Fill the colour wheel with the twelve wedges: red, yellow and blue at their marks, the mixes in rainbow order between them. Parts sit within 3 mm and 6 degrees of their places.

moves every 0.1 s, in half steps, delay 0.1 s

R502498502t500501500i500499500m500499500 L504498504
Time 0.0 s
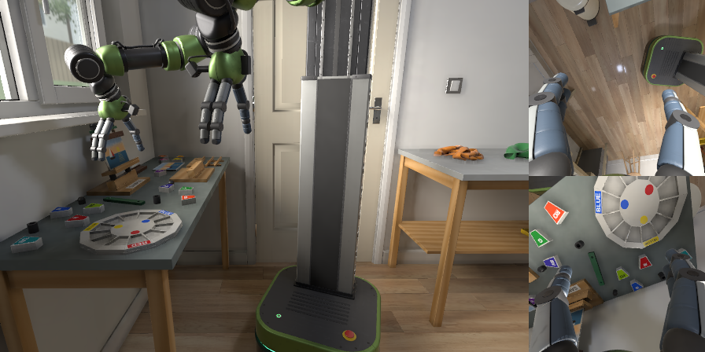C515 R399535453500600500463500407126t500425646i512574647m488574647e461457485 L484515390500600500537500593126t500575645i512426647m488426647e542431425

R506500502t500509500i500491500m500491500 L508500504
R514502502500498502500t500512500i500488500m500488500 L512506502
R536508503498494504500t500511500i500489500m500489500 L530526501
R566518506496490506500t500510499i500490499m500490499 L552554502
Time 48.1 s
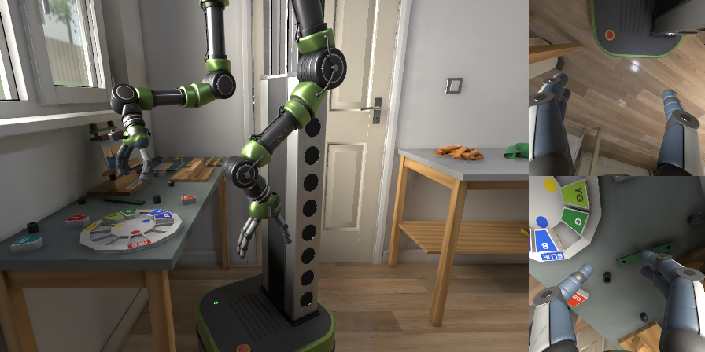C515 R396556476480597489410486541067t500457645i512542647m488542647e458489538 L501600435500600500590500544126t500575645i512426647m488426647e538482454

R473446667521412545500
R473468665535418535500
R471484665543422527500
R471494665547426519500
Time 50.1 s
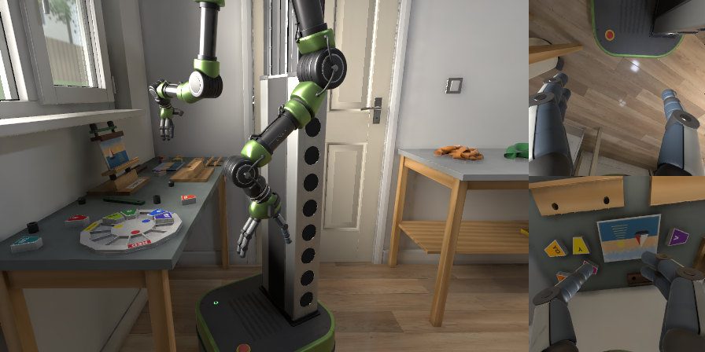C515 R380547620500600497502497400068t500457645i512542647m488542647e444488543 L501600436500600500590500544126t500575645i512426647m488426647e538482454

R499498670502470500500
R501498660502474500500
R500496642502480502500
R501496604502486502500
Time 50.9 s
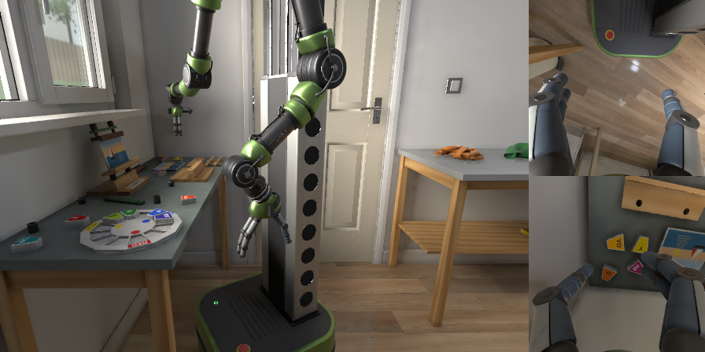C515 R380547660501600498523497403068t500457645i512542647m488542647e430478572 L501600436500600500590500544126t500575645i512426647m488426647e538482454

hold
hold
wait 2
R500498496
hold
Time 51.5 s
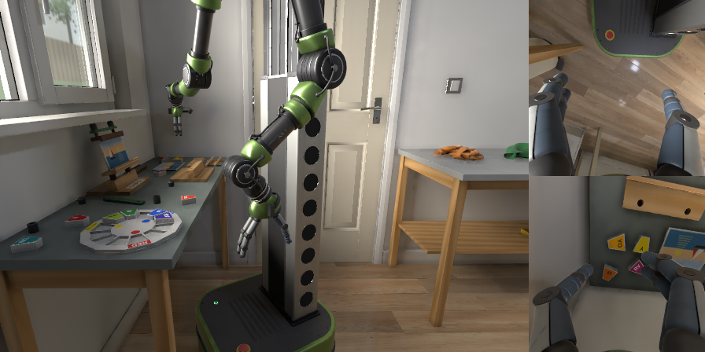C515 R380547660501600498523498403068t500457645i512542647m488542647e430478572 L501600436500600500590500544126t500575645i512426647m488426647e538482454

hold
hold
R502500498
R502508498e500508500 L502508498e500508500
R502522498e500522500 L502522498e500522500
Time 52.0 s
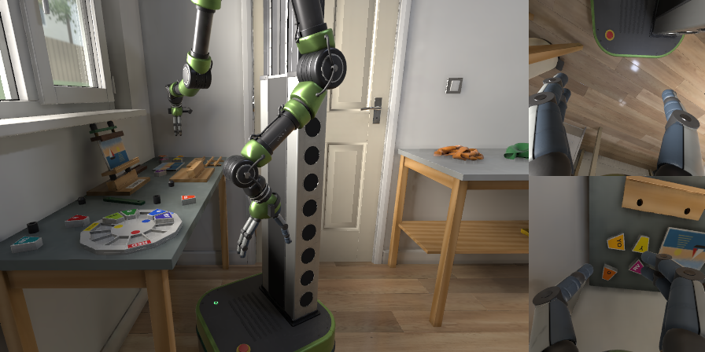C515 R380547660501600498523498403068t500457645i512542647m488542647e430478572 L501600436500600500590500544126t500575645i512426647m488426647e538482454

R500538498e500538500 L500540498e498540498
R500554498e498548502 L500556500e496550496
R500560498e498550502 L500562500e494556494
R502556498e500550502 L500558500e496554498
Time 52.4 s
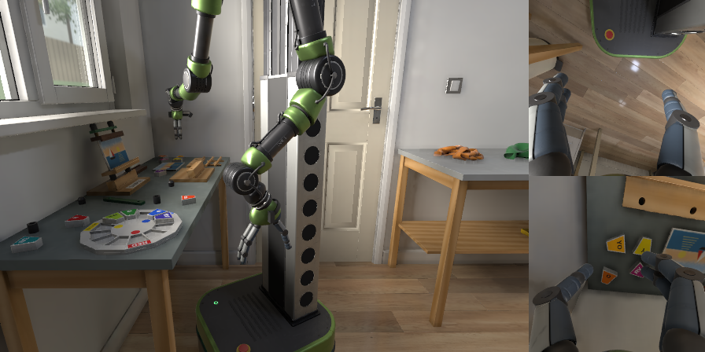C515 R380553660501600498523498403068t500457645i512542647m488542647e430483572 L501606436500600500590500544126t500575645i512426647m488426647e538488454

R502552500e500550502 L500554498e498552498
R502546500e500550500 L502550498e500552500
R500546500e500550500 L502550498e500550500
R500546498e500550500 L502550498e502550500
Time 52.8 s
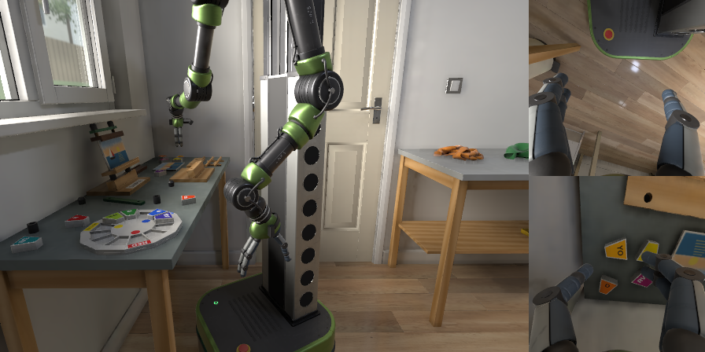C515 R380563660501600498523498403068t500457645i512542647m488542647e430492572 L501616436500600500590500544126t500575645i512426647m488426647e537497453

R500548498e500550500 L500550500e500550500
R502542498e500552500 L500544500e506548502
R502528498e502544500 L500530500e510540504
hold
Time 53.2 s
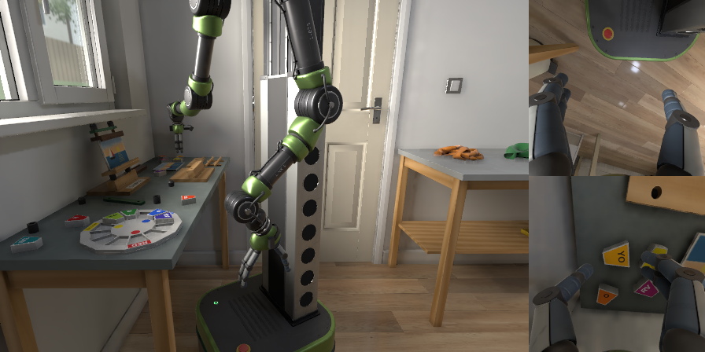C515 R380571660501600498523498403068t500457645i512542647m488542647e430501572 L501625436500600500590500544126t500575645i512426647m488426647e537506453

hold
hold
hold
hold
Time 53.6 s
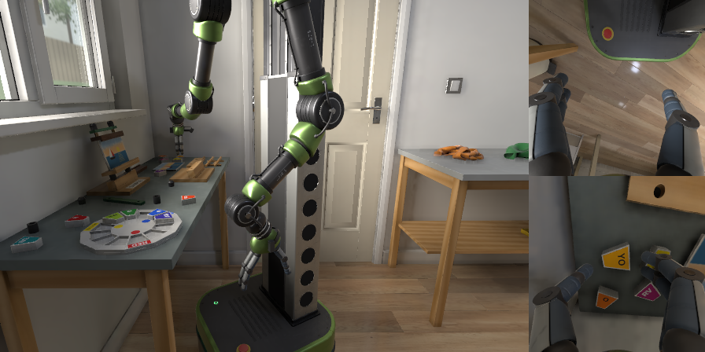C515 R380573660501600498523498403068t500457645i512542647m488542647e430504572 L501627436500600500590500544126t500575645i512426647m488426647e539508454

R500508500t500505500i500495500m500495500
R498516502500498500500
R500528500t500505500i500495500m500495500
R500532500t500505500i500495500m500495500
R500530500t500505500i500495500m500495500
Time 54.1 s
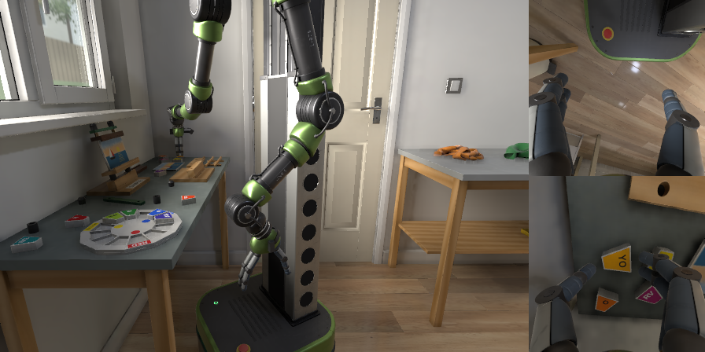C515 R380575660501600498524498403060t500461645i512538647m488538647e430504572 L501627436500600500590500544126t500575645i512426647m488426647e538508454

R500522500t500505500i500495500m500495500
Rt500505500i500495500m500495500
Rt500505500i500495500m500495500
Rt500505500i500495500m500495500
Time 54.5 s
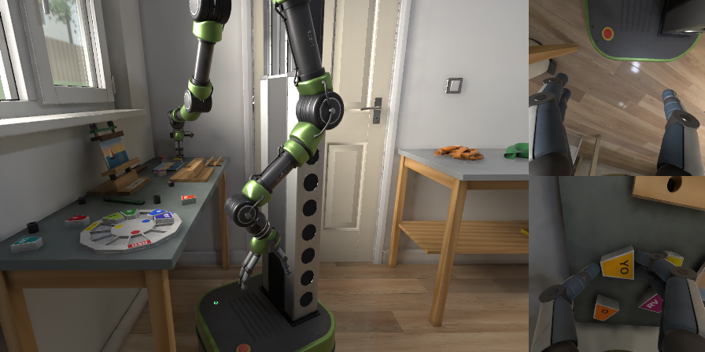C515 R380580660501600498524498403050t500467645i512533647m488533647e429503573 L501627436500600500590500544126t500575645i512426647m488426647e538508454

Rt500505500i500495500m500495500
Rt500502500i500498500m500498500
Rt500505499i500496499m500496499
R502494498t500509498i500493498m500493498
R502486498
R500472498t500510497i500493498m500493498
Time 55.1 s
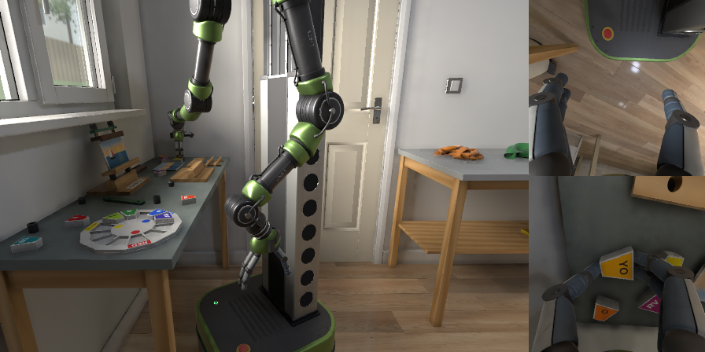C515 R380580660501600498524498403043t500470645i512530647m488530647e429503573 L501627436500600500590500544126t500575645i512426647m488426647e538508454

R500458498t500510498
R501448482500502500500
R505446456500506500500
R508454418500512500500
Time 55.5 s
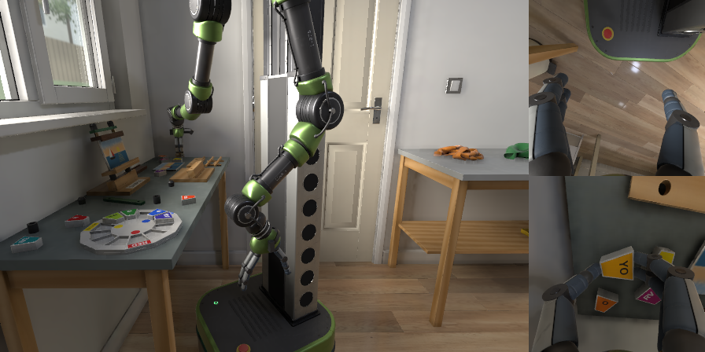C515 R380574659501600498524498403042t500471645i512530646m488530646e430504572 L501627436500600500590500544126t500575645i512426647m488426647e538508454

R510468382500518500500
R510482356498522500500
R511492342498526500500
R513496338498526500500
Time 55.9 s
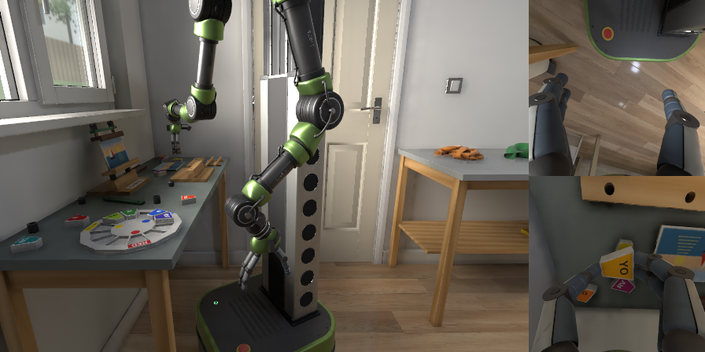C515 R381568642500600498515498401042t500471645i512530646m488530646e437511557 L501627436500600500590500544126t500575645i512426647m488426647e538509454

R513498336498526500500
R513500338498526500500
R513500336498526500500
R513500336498526500500
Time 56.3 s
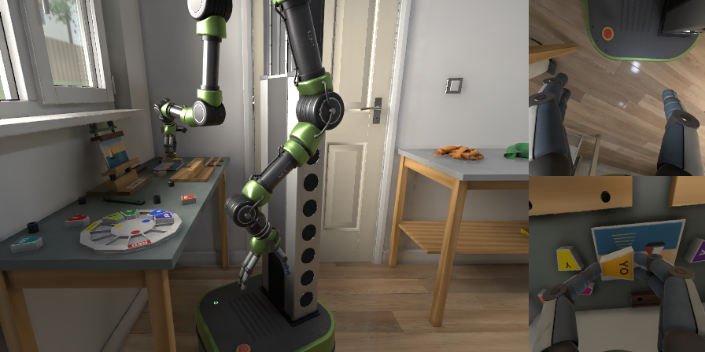C515 R382567617499600498501498400042t500471645i512530646m488530646e448515540 L501627436500600500590500544126t500575645i512426647m488426647e538508454

R513500336498524500500
R513500338498524500500
R513502338498524502500
R511502336496526506500
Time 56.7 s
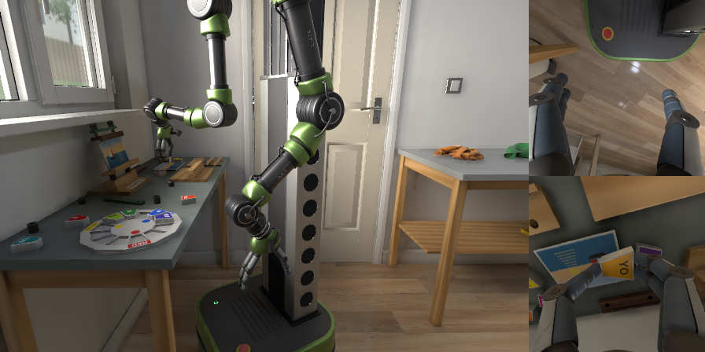C515 R385567585499600498484498401042t500471645i512530646m488530646e460515532 L501627436500600500590500544126t500575645i512426647m488426647e538508454

R513502336496526512500
R515500335493526520500
R517502337489524530500
R517502337481524535500
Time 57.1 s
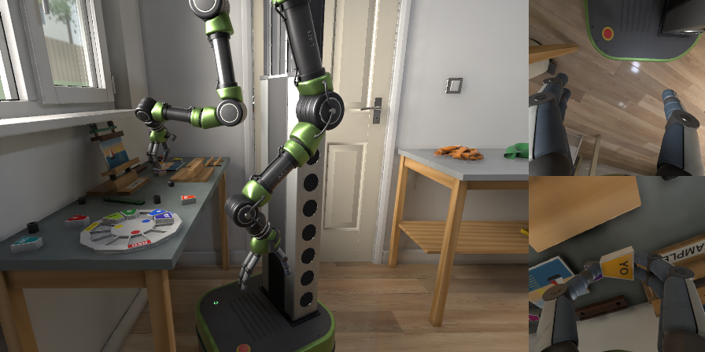C515 R386567557492600498470495405042t500471645i512530646m488530646e472513534 L501627436500600500590500544126t500575645i512426647m488426647e538509454

R515502337473524535500
R515502337467522529500
R513502338465522521500
R513502338464520511500
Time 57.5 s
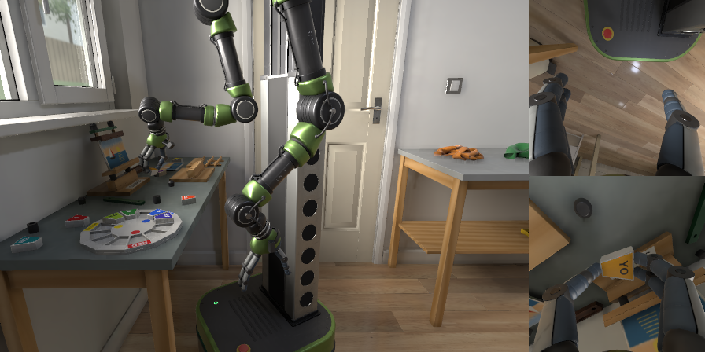C515 R388567529471595489459477412042t500471645i512530646m488530646e480511543 L501627436500600500590500544126t500575645i512426647m488426647e538509454

R513502338464520503500
R511502336466518497500
R511502334468518493500
R511502334472518487500
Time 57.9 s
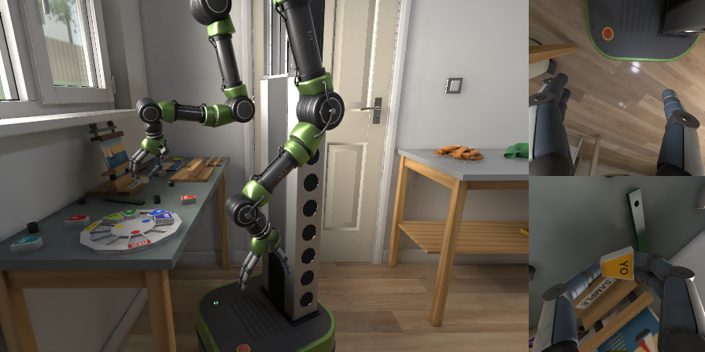C515 R390567501463590475451459423042t500471645i512530646m488530646e474512548 L501627436500600500590500544126t500575645i512426647m488426647e538509454

R511502334476518485500
R509500334477520483500
R511500334479520481500
R511500334483520480500
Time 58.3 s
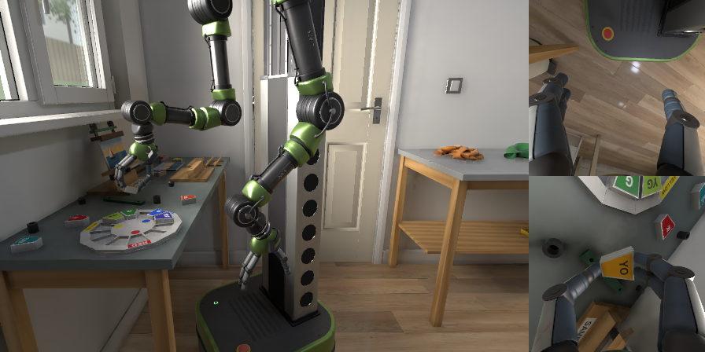C515 R392568476466588467441453435042t500471645i512530646m488530646e460514542 L501627436500600500590500544126t500575645i512426647m488426647e538508454

R511500334485520480500
R509498334491520478500
R509498334499520474500
R507500350511518472500
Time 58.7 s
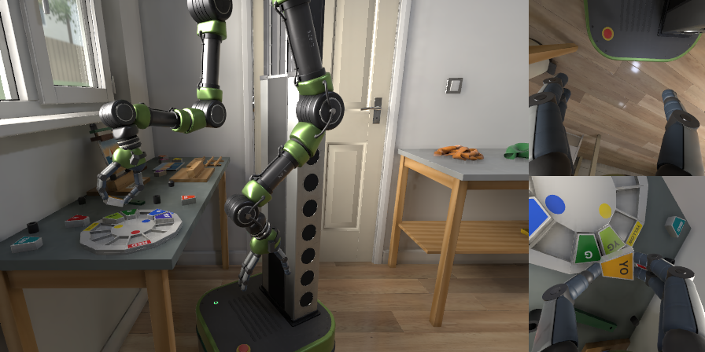C515 R394568448471588463429454447042t500471645i512530646m488530646e447514526 L501627436500600500590500544126t500575645i512426647m488426647e538508454

R506504376525516469500
R503508414535512469500
R502514450537506473500
R501516480531502479500
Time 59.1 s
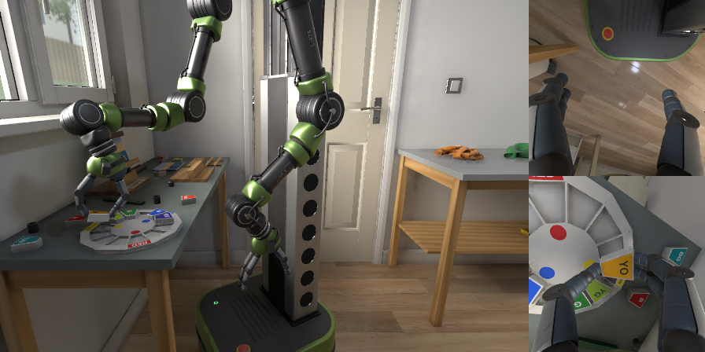C515 R395569422485596477416475452042t500471645i512530646m488530646e433506500 L501627435500600500590500544126t500575645i512426647m488426647e538508454

R500514496524500485500
R500508500514500492500
R500504502
R500500502502500498500
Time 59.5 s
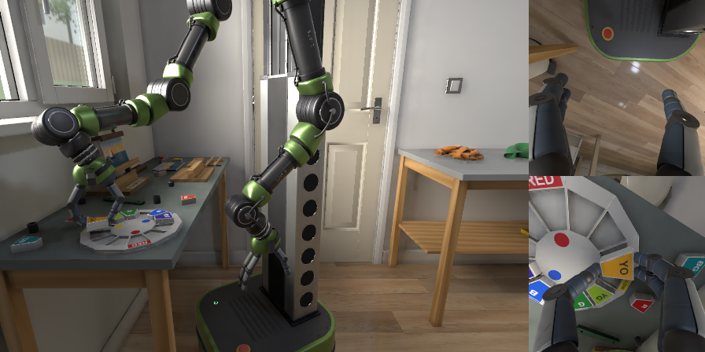C515 R395572419494600492414491450042t500471645i512530646m488530646e426497487 L501627435500600500590500544126t500575645i512426647m488426647e539508454

hold
hold
hold
hold
hold
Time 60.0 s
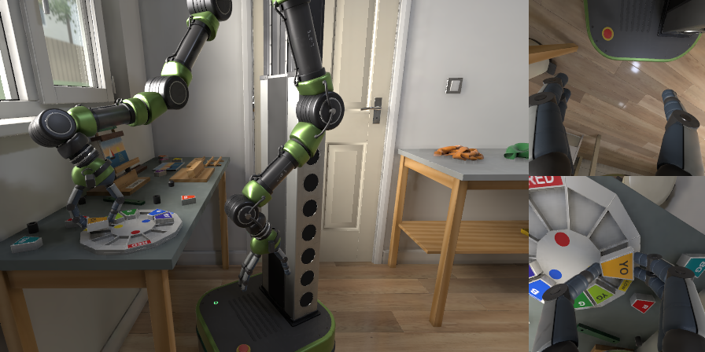C515 R395572419496600494414494450042t500471645i512530646m488530646e425496486 L501627435500600500590500544126t500575645i512426647m488426647e539508454

R502498502
R502498504
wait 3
R502504502502500500500
R502508502504500498500
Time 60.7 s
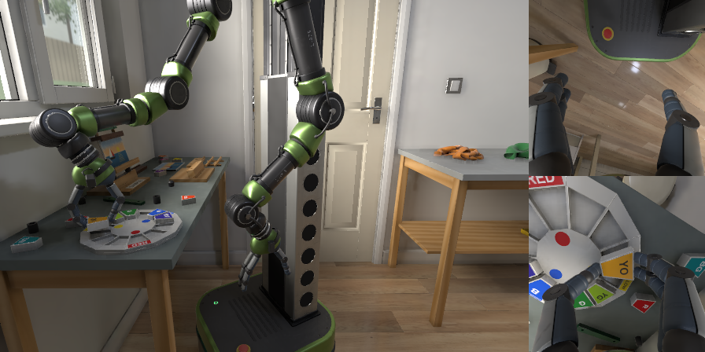C515 R395572420496600494414493450042t500471645i512530646m488530646e425496487 L501627435500600500590500544126t500575645i512426647m488426647e538508454

R502516500506500498500
R502520500506500496500
R502522502
R500520502504500498500
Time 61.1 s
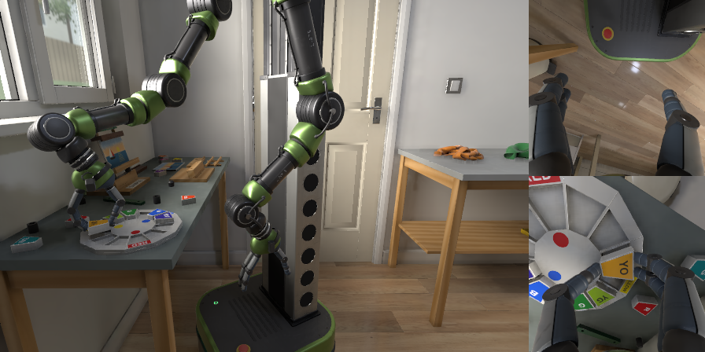C515 R396575420497600497413496450042t500471645i512530646m488530646e424494484 L501627435500600500590500544126t500575645i512426647m488426647e538508454

R500516504
R500510502
R502506502
hold
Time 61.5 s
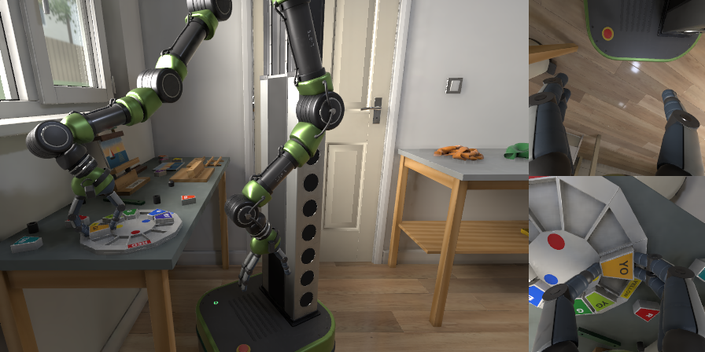C515 R395578420498600499413498450042t500471645i512530646m488530646e422491481 L501627435500600500590500544126t500575645i512426647m488426647e539508454

hold
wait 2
R500500502t500505499i500496500m500496500
R500502502498500500500t500501500i500499500m500499500
R500498502496500502500t500498500i500501500m500501500
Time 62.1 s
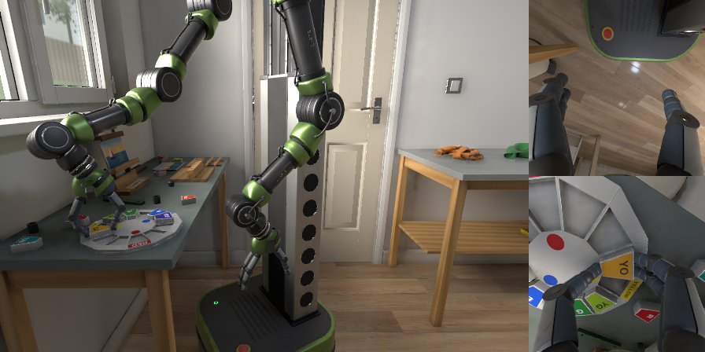C515 R396579420498600499413498450042t500471645i512530646m488530646e422490480 L501627435500600500590500544126t500575645i512426647m488426647e538508454

R502494504492500504500t500497500i500503500m500503500
R502484506486500508500t500496500i500504500m500504500
R502474510482504511500t500491500i500508500m500508500
R501466530482516511500t500489500i500509500m500509500
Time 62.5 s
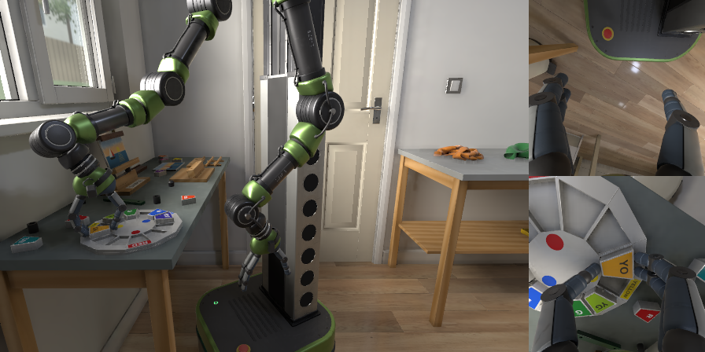C515 R395578420497600497413496450047t500468645i512532647m488532647e424494484 L501627435500600500590500544126t500575645i512426647m488426647e538508454

R500466558484530506500
R497474598488552500500
R496484632492570496500i500502500m500502500
R495492656496582490500
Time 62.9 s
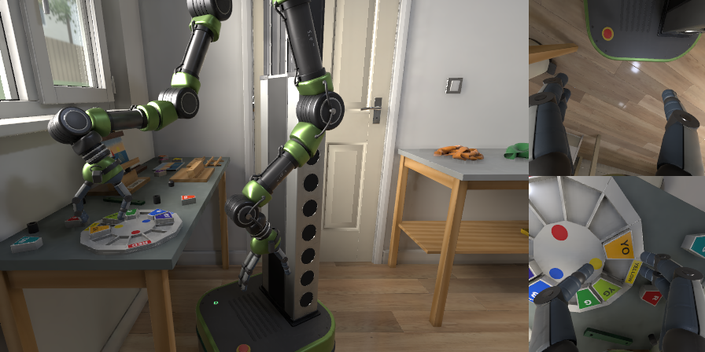C515 R395573425491599487409486461065t500458645i512540647m488540647e431505501 L501627435500600500590500544126t500575645i512426647m488426647e539508454

R497498666500586488500
R497500670506586486500
R497500668510584484500
R497498668510582484500
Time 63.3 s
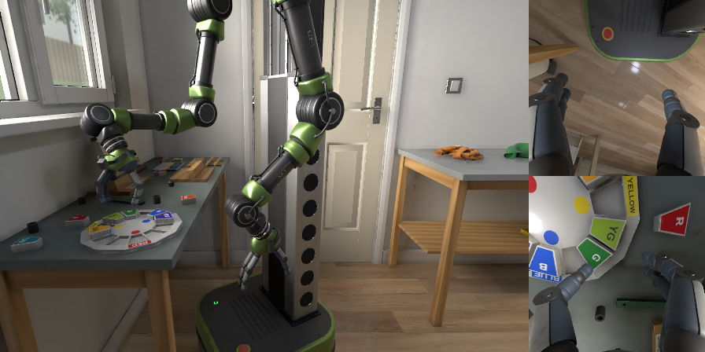C515 R394572451490599490401491507067t500457645i512541647m488541647e443514524 L501627436500600500590500544126t500575645i512426647m488426647e538508454

R497500666510580484500
R497500666506576488500
R497500666504572492500
R497500668504570496500
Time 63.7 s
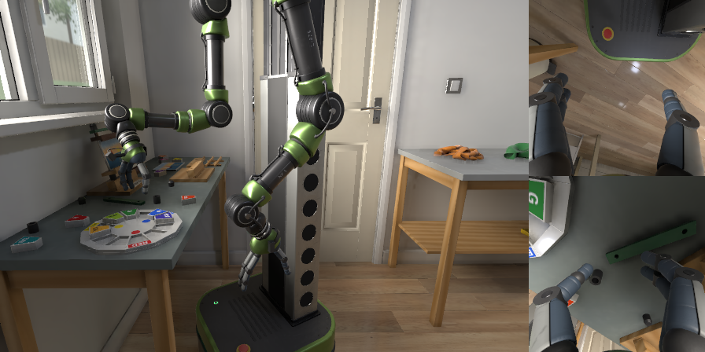C515 R394571481497600498415499553067t500457645i512541647m488541647e456515536 L501627436500600500590500544126t500575645i512426647m488426647e538509454

R495500668504568498500
R493502668504564502500
R491502668504562504500
R489502668504558506500
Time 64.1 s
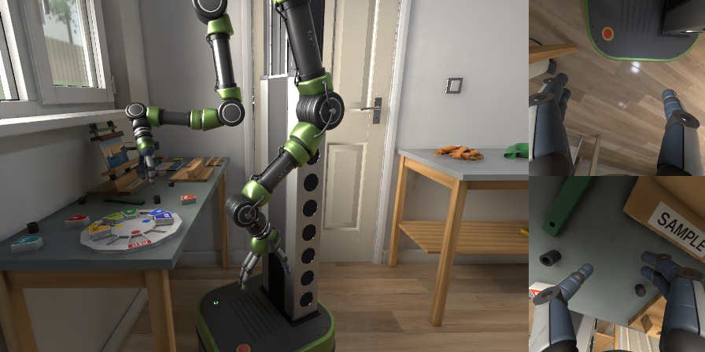C515 R393571513500600499449501586067t500457645i512542647m488542647e470513537 L501627436500600500590500544126t500575645i512426647m488426647e538508454

R489500668504556506500
R485500669506554506500
R481500669506552506500
R477502669506548504500
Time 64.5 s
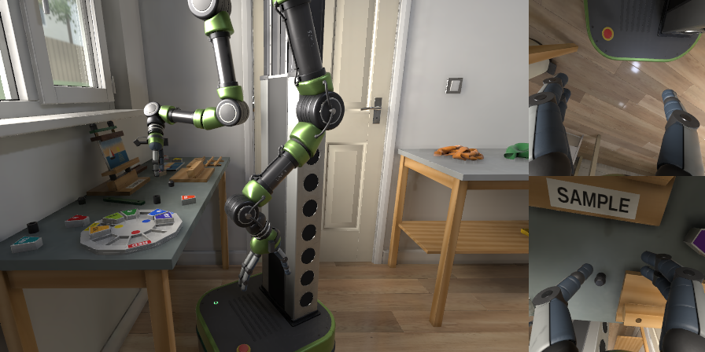C515 R391571542497600500481499598067t500457645i512542647m488542647e470513529 L501627436500600500590500544126t500575645i512426647m488426647e538508454

R475502669506544502500
R471500669504542500500
R467500669504540498500
R463500667502538498500
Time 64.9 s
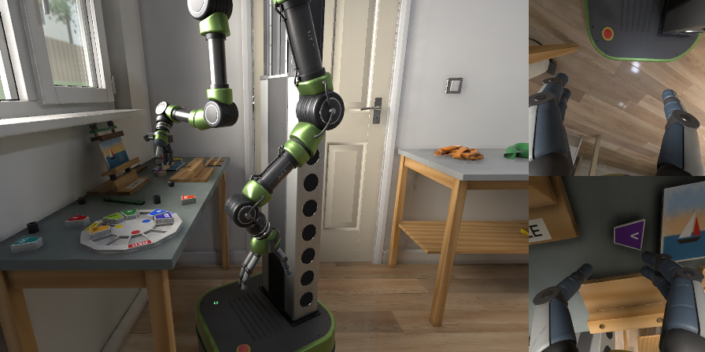C515 R388572567495600503506497600067t500457645i512542647m488542647e458515532 L501627436500600500590500544126t500575645i512426647m488426647e538508454

R457500665502534498500
R451498664500530496500
R447496662498528496500
R441496658498526496500
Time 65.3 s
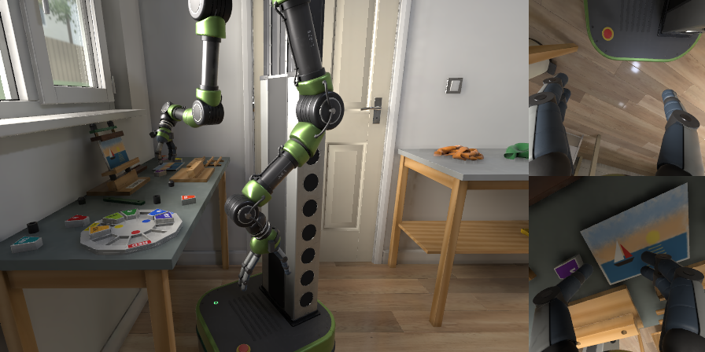C515 R380572599498600503530497595067t500457645i512542647m488542647e442513548 L501627436500600500590500544126t500575645i512426647m488426647e538508454

R437496654498524496500
R432496642500520498500
R436498626500518500500
R451500592502512500500
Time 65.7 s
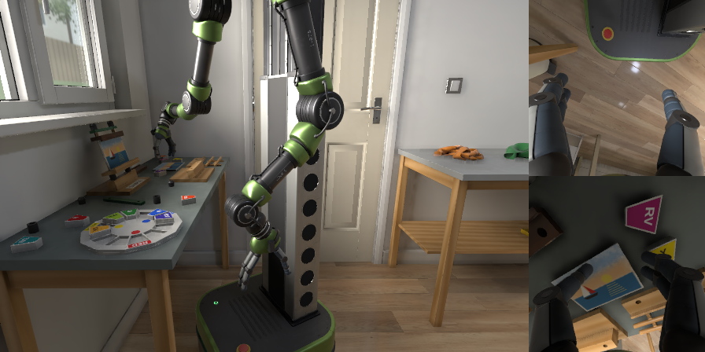C515 R369572626501600501544498590067t500457645i512542647m488542647e427503572 L501627436500600500590500544126t500575645i512426647m488426647e538508454

R468502557
R485504526
R494502508
hold
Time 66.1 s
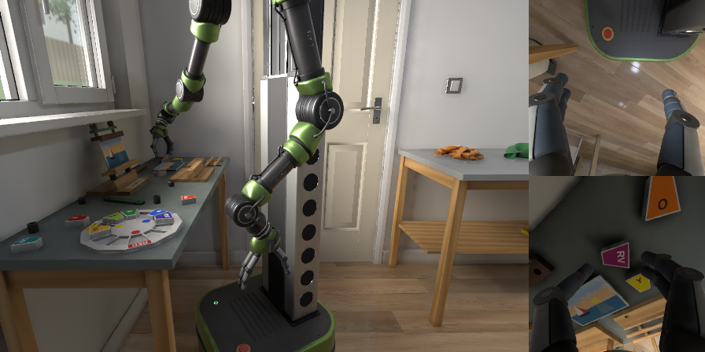C515 R363572639502600501549498587067t500457645i512542647m488542647e418491586 L501627436500600500590500544126t500575645i512426647m488426647e538509454

R500500498
hold
hold
hold
hold
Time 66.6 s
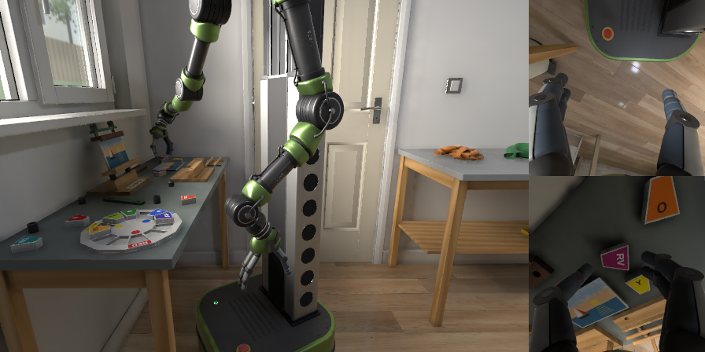C515 R362573640501600502549498587067t500457645i512542647m488542647e418491586 L501627436500600500590500544126t500575645i512426647m488426647e538509454

hold
R502498496
R504498496
hold
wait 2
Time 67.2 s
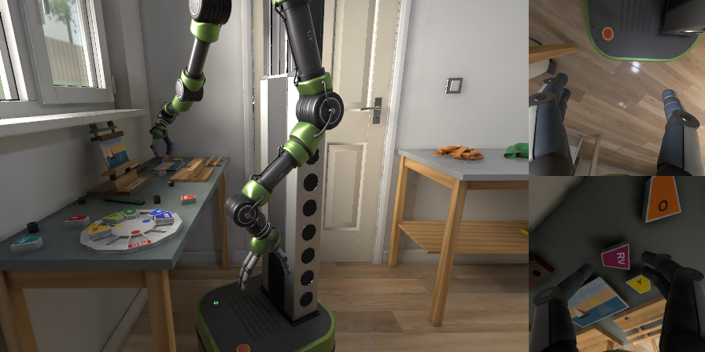C515 R362573639501600502548498587067t500457645i512542647m488542647e418491586 L501627436500600500590500544126t500575645i512426647m488426647e538509454

R500506498t500504500i500496500m500496500
R500516496500502500500t500505500i500495500m500495500
R500526496t500505500i500495500m500495500
R502532496t500505500i500495500m500495500
R502528498t500505500i500495500m500495500
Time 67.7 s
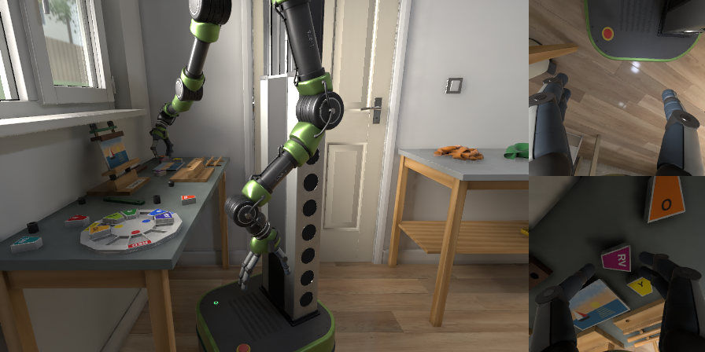C515 R362575639501600502549498587059t500461645i512538647m488538647e417491587 L501627436500600500590500544126t500575645i512426647m488426647e538509454

R500520500t500505500i500495500m500495500
R500510500t500505500i500495500m500495500
R502504498t500505500i500495500m500495500
R502500498t500505500i500495500m500495500
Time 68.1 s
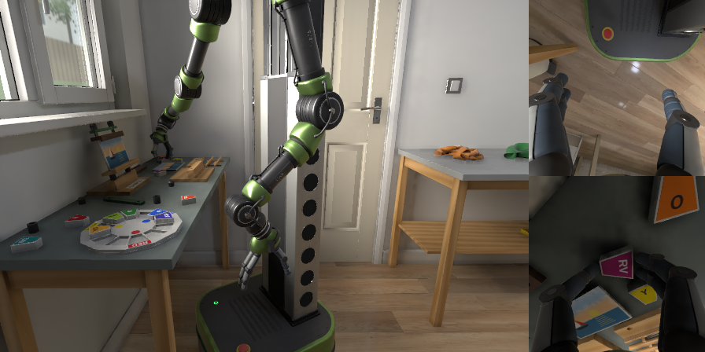C515 R362580639501600502549498587049t500467645i512532647m488532647e416488589 L501627436500600500590500544126t500575645i512426647m488426647e538509454

Rt500505500i500495500m500495500
Rt500501500i500498500m500498500
Rt500505499i500496499m500496499
R500494500t500508498i500494498m500494498
R500486500t500509497i500493498m500493498
R500472498t500510497i500493498m500493498
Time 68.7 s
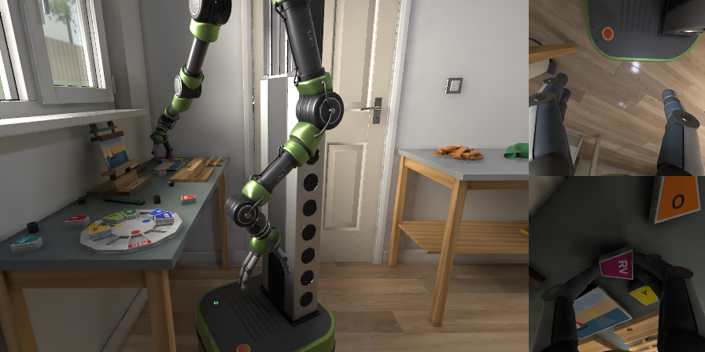C515 R362580639501600502549498587043t500469646i512529647m488529647e416488589 L501627436500600500590500544126t500575645i512426647m488426647e538509454

R504460496t500509498
R510452486502494504500 L502500498
R519452467502484508500i500492499
R532462435506470512500
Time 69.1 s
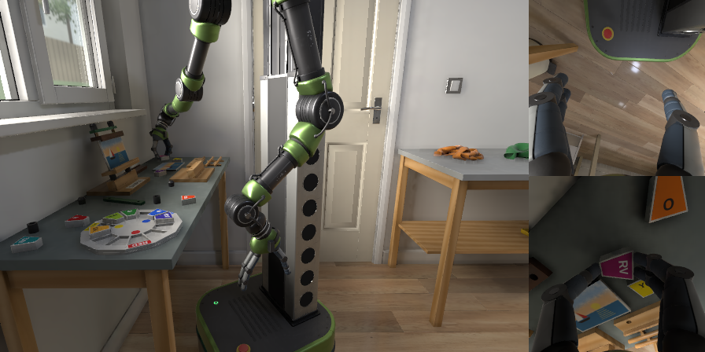C515 R362574638501600502549498587042t500470645i512529646m488529646e418492585 L501627436500600500590500544126t500575645i512426647m488426647e538509454

R547474403515454518500
R560488374521442523500
R566494356525434527500
R565498348527430527500
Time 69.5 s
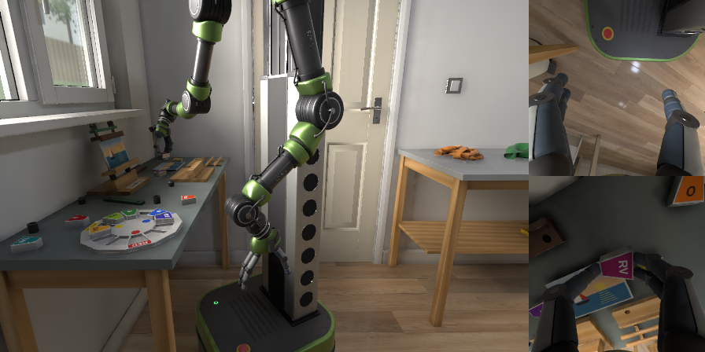C515 R369569625490599508527495596042t500470645i512529647m488529646e430506567 L501627436500600500590500544126t500575645i512426647m488426647e538508454

R561500344529430523500
R555500342527430519500
R547500342524432513500
R537498341520432509500
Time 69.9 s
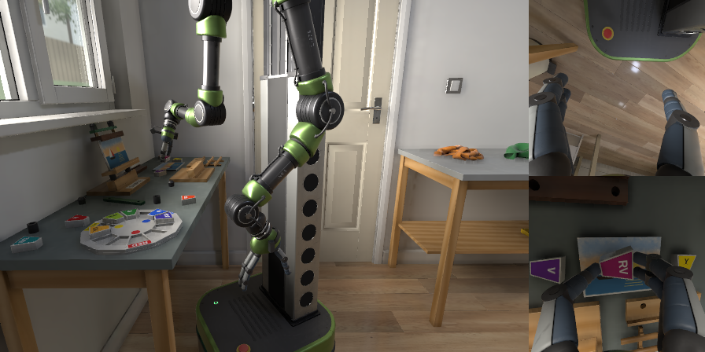C515 R379569598470594517488479597042t500470645i512529647m488529646e449515540 L501627436500600500590500544126t500575645i512426647m488426647e538508454

R527500341518432505500
R519500341514432502500
R511500342510432498500
R505498342508432496500
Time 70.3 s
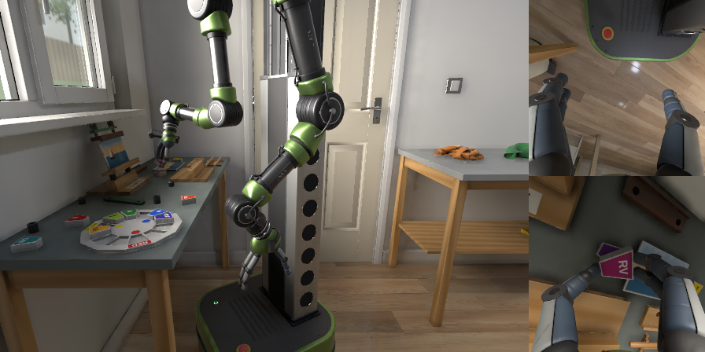C515 R383569574461591514456468584042t500470645i512529647m488529646e466514526 L501627436500600500590500544126t500575645i512426647m488426647e538508454

R501500342510430496500
R501502346512434498500
R502502356514438502500
R502502380512450504500
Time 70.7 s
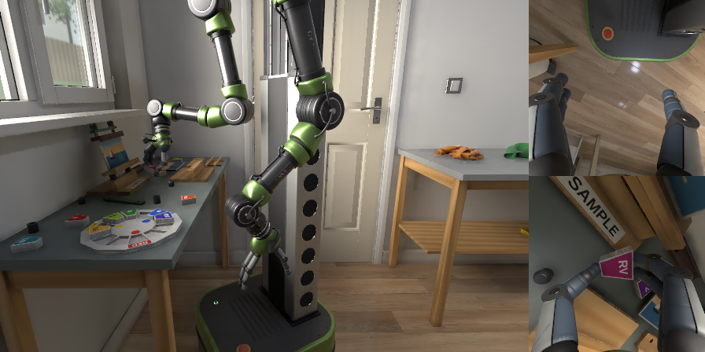C515 R384569543459591503423464553042t500470645i512529647m488529646e477512529 L501627436500600500590500544126t500575645i512426647m488426647e538508454

R502500418508466504500
R501500454504482502500
R499500480502492500500
R500500494
